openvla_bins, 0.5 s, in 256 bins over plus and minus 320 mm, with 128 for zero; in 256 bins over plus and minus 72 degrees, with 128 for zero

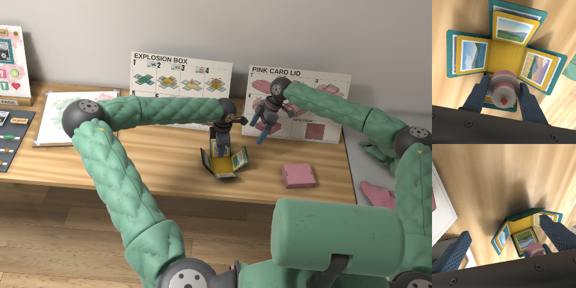R 160 -47 1640, -41 76 51, 14 60 -79, 110. L 15 20 1590, -7 66 75, 11 75 -65, 46. Base. Camera 1314, 6 -66 -75

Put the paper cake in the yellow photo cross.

128 128 128 128 128 128 255 132 139 142 128 127 127 102 128 128 128
